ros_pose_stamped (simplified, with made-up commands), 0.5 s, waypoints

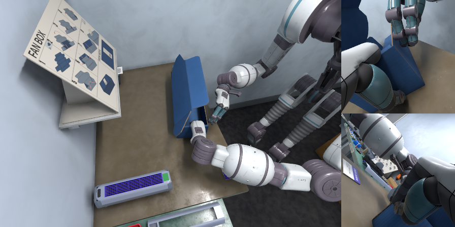R 531 -153 95, 68 21 -70, 46 62 63, 0, tips 19 50 149, 27 61 153, 6 59 152. L 621 -165 28, -10 -31 -95, 42 85 -32, 9, tips 20 -42 152, 29 -71 152, 6 -72 153. Base. Camera 967 204 846, -29 -54 -79, -86 51 -3
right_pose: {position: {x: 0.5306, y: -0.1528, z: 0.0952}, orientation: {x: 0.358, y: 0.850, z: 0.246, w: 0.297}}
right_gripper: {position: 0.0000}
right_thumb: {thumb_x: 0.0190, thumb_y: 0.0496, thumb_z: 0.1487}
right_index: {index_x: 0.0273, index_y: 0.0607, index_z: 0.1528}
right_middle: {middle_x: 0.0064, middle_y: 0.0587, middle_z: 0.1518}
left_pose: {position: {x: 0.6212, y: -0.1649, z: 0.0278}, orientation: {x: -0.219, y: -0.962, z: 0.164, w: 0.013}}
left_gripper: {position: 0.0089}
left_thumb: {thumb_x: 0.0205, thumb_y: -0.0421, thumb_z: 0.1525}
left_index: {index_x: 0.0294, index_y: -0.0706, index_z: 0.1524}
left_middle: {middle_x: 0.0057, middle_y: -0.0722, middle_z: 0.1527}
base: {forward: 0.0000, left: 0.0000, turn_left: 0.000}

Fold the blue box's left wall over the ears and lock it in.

right_pose: {position: {x: 0.5335, y: -0.1537, z: 0.0941}, orientation: {x: 0.358, y: 0.850, z: 0.246, w: 0.296}}
right_gripper: {position: 0.0065}
right_thumb: {thumb_x: 0.0195, thumb_y: 0.0378, thumb_z: 0.1515}
right_index: {index_x: 0.0314, index_y: 0.0659, index_z: 0.1556}
right_middle: {middle_x: 0.0057, middle_y: 0.0645, middle_z: 0.1548}
left_pose: {position: {x: 0.6204, y: -0.1659, z: 0.0028}, orientation: {x: -0.220, y: -0.961, z: 0.169, w: 0.012}}
left_gripper: {position: 0.0113}
left_thumb: {thumb_x: 0.0207, thumb_y: -0.0414, thumb_z: 0.1524}
left_index: {index_x: 0.0299, index_y: -0.0719, index_z: 0.1523}
left_middle: {middle_x: 0.0055, middle_y: -0.0729, middle_z: 0.1527}
base: {forward: -0.0001, left: 0.0000, turn_left: 0.000}
